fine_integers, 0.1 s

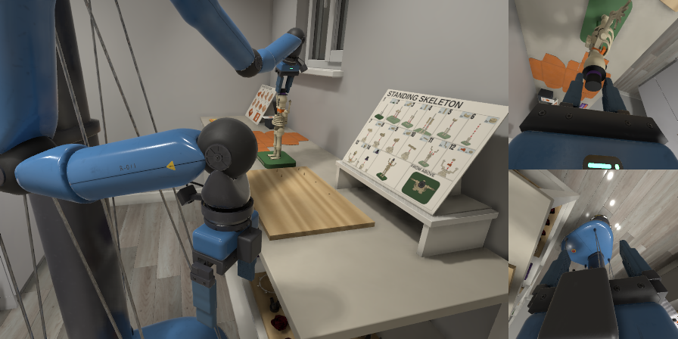R 306 -235 138, -1 0 -100, -38 -92 0, 94. L 345 793 340, -19 28 -94, -83 -55 0, 37. Base. Camera 381 -577 466, -11 93 -35, 99 12 2
30613,-23479,13822,30776,-6145,-90,9400,34523,79340,33995,-25950,13911,4559,3708,0,0,0

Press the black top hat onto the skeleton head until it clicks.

30607,-23486,13820,30778,-6146,-90,9400,34949,78762,35958,-25942,13912,4562,3708,-10,17,1
